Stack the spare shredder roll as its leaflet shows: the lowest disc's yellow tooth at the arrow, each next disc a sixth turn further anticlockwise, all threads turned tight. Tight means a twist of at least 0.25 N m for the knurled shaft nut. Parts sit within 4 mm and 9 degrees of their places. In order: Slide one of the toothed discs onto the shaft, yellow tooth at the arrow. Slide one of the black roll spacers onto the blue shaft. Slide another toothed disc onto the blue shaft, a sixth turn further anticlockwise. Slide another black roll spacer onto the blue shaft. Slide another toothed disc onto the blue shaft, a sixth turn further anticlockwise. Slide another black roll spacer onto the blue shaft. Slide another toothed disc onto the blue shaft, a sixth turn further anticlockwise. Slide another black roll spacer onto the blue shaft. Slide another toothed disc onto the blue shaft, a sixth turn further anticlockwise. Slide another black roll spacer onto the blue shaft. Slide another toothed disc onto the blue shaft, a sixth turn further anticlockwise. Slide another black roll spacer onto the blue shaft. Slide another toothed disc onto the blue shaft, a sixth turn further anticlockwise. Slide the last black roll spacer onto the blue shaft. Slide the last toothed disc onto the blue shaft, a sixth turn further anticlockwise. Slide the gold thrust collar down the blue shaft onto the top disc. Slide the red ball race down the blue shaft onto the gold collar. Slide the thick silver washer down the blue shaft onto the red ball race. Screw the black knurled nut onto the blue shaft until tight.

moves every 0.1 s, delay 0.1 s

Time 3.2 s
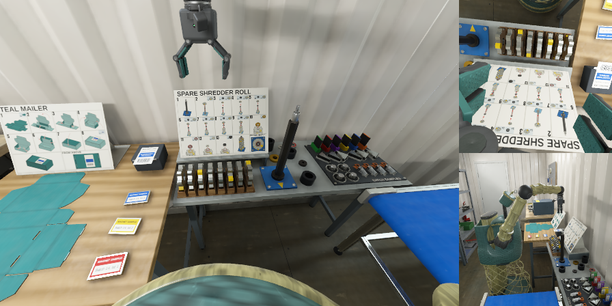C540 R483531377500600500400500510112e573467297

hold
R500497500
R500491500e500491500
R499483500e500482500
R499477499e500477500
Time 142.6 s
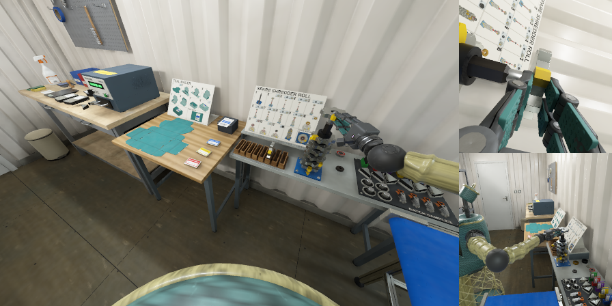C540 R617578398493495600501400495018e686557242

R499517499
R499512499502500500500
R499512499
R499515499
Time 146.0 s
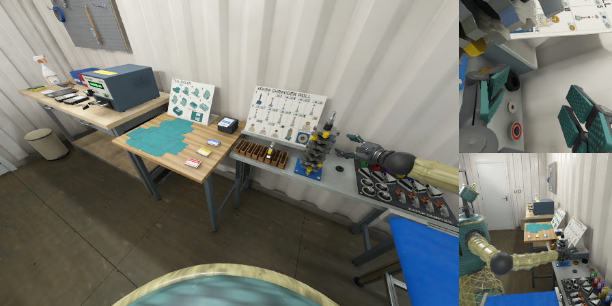C540 R650620414476533591558430541077e687563247

R498521535490497514500
R497526543488496517500e483491561
R496530549487496520500e476494572
R496533552486495521500e469500578
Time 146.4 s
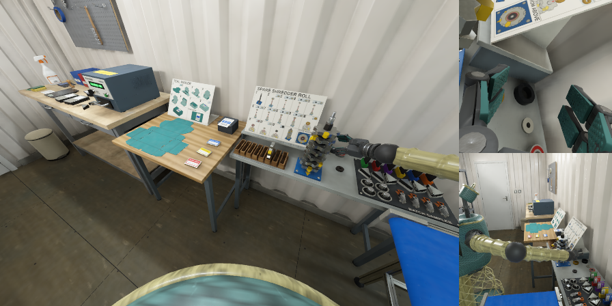C540 R649631431462541583570454555077e681557270

R496531552487495520500
R496531550487496519500
R496527543489497517500
R496521531492498513500
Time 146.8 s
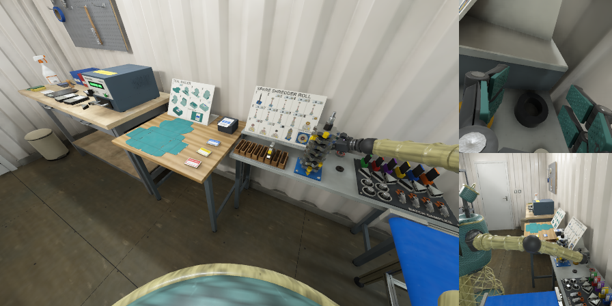C540 R647645453443542571574489566077e666561304

R498514518495499508500
R500506507498500503500
hold
hold
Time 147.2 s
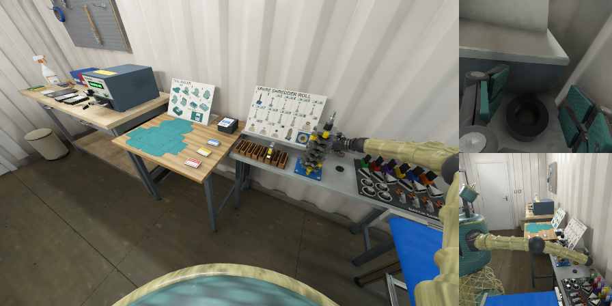C540 R647650460437540566573501569077e656570318

hold
hold
R499504499
R499508499
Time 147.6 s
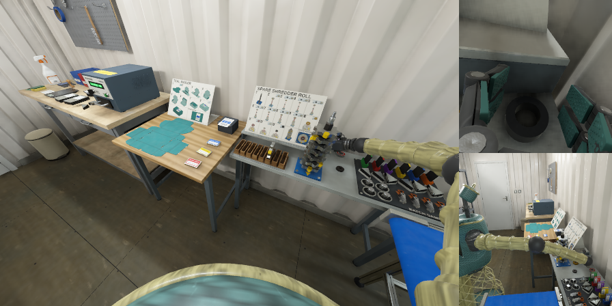C540 R647650459437540567573501568077e656570318

R499512500
R500511500
R499507500
R499502499500500500460
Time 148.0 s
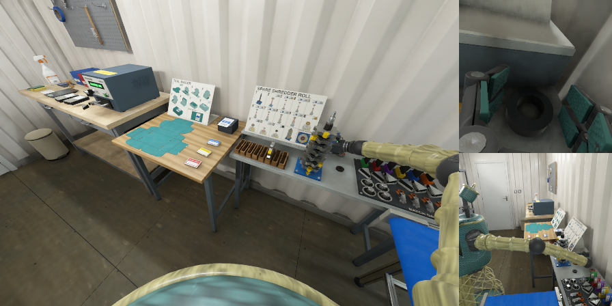C540 R647655459437540567573501568077e655573319

R499500500500500500460
R499500500500500500460
hold
hold
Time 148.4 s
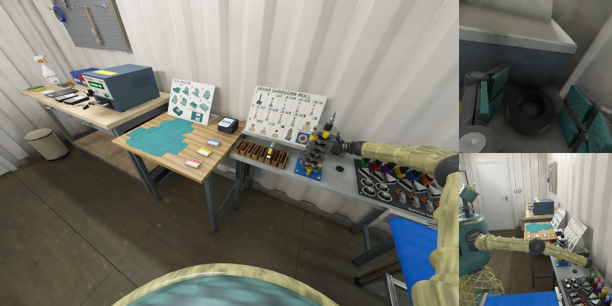C540 R647656459437540567573501568077e655574319

hold
R500499500500500500460
R500499500500500500490
R499499500500500500490
R499499500500500500490
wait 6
R499486498500501500500
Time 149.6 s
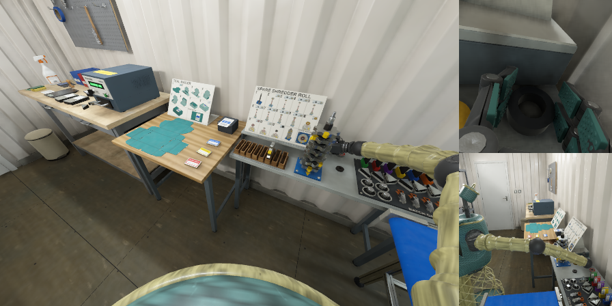C540 R647656459437540567573501568058e655574319

R499473495500503500500
R500460488500509500500e523467466
R500453479500515500500e532461450
R501447474500518500500e531458444
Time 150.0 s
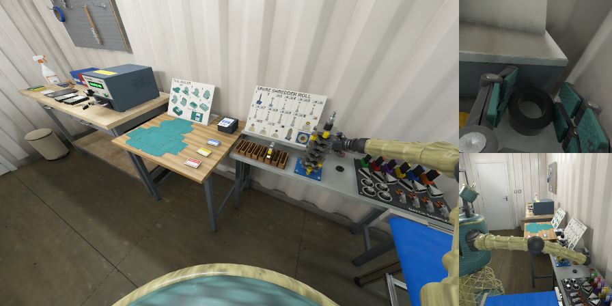C540 R647647457442540571578501563058e660566312

R500447473500518500500
R499449473500519500500
R500449473500519500500
R501448473500519500500
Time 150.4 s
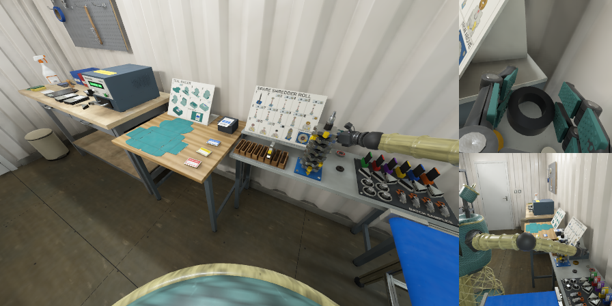C540 R647624446465540584592500538058e672550288

R500448474500519500500
R500448474500520500500
R500446473500521500500e504480468
R500443472500522500500e502481471
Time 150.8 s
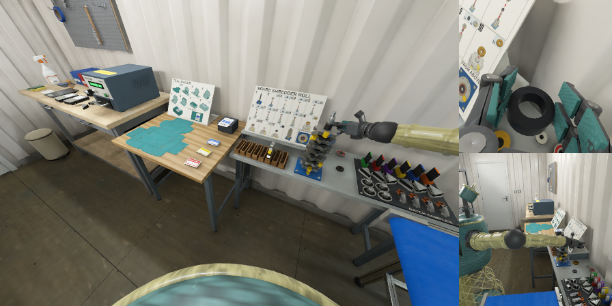C540 R648602434491540591600500510058e677539270

R495441472500523500500
R489442473500523500500
R477445476500521500500
R465450480500519500500
